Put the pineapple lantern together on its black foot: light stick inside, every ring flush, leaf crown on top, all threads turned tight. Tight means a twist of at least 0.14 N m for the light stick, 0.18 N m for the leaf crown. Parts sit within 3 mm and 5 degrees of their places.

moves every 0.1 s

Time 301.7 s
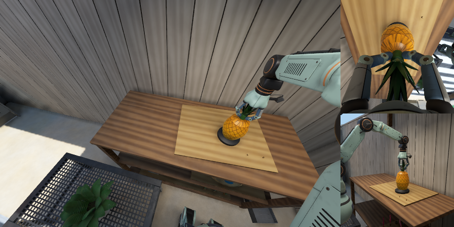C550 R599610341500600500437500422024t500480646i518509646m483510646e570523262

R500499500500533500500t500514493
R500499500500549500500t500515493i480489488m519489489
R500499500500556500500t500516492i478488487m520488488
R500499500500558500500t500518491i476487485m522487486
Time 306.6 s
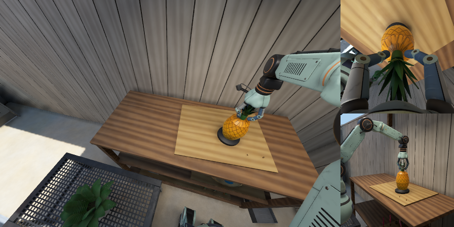C550 R599610341500600499597500522038t500473646i524513646m476514647e571523263

R500500500500441500500
R500500500500442500500
R500500500500441500500
R500500500500441500500
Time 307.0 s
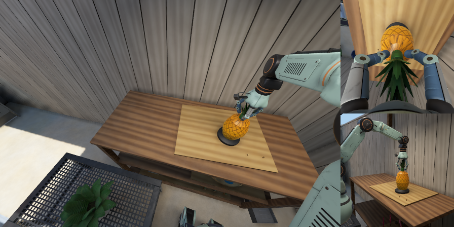C550 R599610341500600499544501590038t500472646i524513646m476514647e571523263

R500500500500442499500
R500500500500442499500
R500500500500441500500
R500500500500442500500
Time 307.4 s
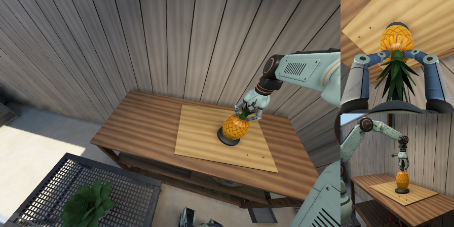C550 R599610341501600500460501592038t500472646i524513646m476514647e570523262

R500500500500442500500
R500500500500442500500
R500500500500441500500
R500500500500442500500
